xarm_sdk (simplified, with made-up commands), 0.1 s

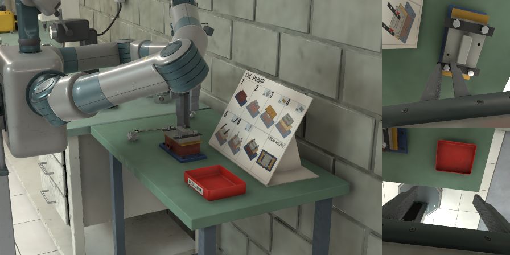R 428 -282 281, 0 0 -100, 0 -100 0, 128. L 578 60 91, 0 0 -100, -93 -37 0, 21. Camera -258 -1834 756, 40 86 -31, 91 -42 0
right.set_servo_cartesian([428.5, -282.1, 280.5, -180.0, 0.1, 0.0])
right.set_gripper_position(850)
left.set_servo_cartesian([577.9, 59.8, 91.2, 179.9, 0.3, -68.5])
left.set_gripper_position(139)

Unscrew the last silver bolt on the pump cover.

right.set_servo_cartesian([428.2, -282.1, 280.5, -180.0, 0.1, 0.0])
left.set_servo_cartesian([577.8, 59.6, 91.0, 179.8, 0.3, -105.0])
